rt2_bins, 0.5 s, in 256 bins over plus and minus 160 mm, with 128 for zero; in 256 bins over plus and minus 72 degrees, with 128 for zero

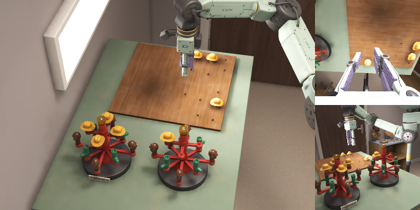R 699 -39 176, -1 2 -100, 19 -98 -2, 35. Base. Camera 300 1208 1320, 26 -65 -71, -93 -36 -2

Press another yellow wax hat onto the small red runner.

0 142 35 103 128 128 128 181 128 128 128
